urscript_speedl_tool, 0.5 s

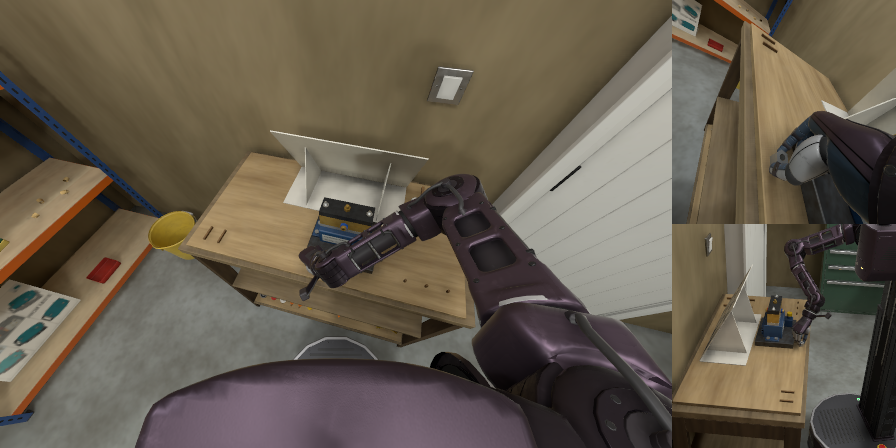R -74 626 246, 0 100 0, -61 0 79, 5, tips 12 27 105, 13 51 106, 5 36 59, -8 34 53, -18 33 48. Base. Head 0 57. Camera 653, 0 84 54, 100 0 0

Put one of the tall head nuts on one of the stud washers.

speedl(in_tool([-0.006, 0.000, -0.043, 0.00, 0.00, 0.00]), a=5)
rq_move(255)
set_thumb([0.000, 0.002, -0.001])
set_index([0.000, -0.002, 0.000])
set_middle([0.000, 0.000, -0.006])
set_ring([0.000, 0.000, -0.004])
set_little([0.000, 0.000, -0.007])
set_base([0.000, 0.000, 0.000])
set_head([0.00, 0.00])
